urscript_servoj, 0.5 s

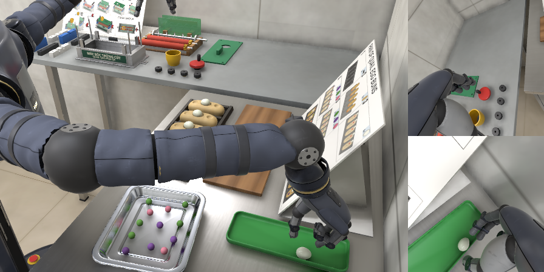R joints 113 58 -121 55 102 -67 16, 606 -547 67, -24 12 -96, 90 -34 -27, 33, tips 15 23 124, 24 71 125, 7 71 125, -10 40 66, -21 39 60. L joints 105 60 -65 110 81 -99 46, 501 280 254, 0 0 -100, -100 0 0, 96, tips 15 12 123, 21 -106 124, 4 -106 125, -13 -107 122, -28 -104 102. Torso joints 635. Camera 291 -941 605, 24 79 -56, 96 -30 -1
servoj([1.9732, 1.0153, -2.1144, 0.9666, 1.7800, -1.1675, 0.2827]) # right
rq_move(167) # right
set_thumb([0.015, 0.023, 0.124]) # right
set_index([0.024, 0.071, 0.125]) # right
set_middle([0.007, 0.071, 0.125]) # right
set_ring([-0.010, 0.040, 0.066]) # right
set_little([-0.021, 0.039, 0.060]) # right
servoj([1.8270, 1.0533, -1.1365, 1.9128, 1.4223, -1.7207, 0.8079]) # left
rq_move(0) # left
set_thumb([0.015, 0.012, 0.123]) # left
set_index([0.021, -0.106, 0.124]) # left
set_middle([0.004, -0.106, 0.125]) # left
set_ring([-0.013, -0.107, 0.122]) # left
set_little([-0.028, -0.104, 0.102]) # left
set_torso([0.635])

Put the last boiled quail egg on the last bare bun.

servoj([1.9594, 1.0187, -2.0931, 0.9716, 1.7552, -1.1722, 0.3179]) # right
set_ring([-0.010, 0.040, 0.065]) # right
servoj([1.8279, 1.0524, -1.1363, 1.9120, 1.4228, -1.7218, 0.8080]) # left
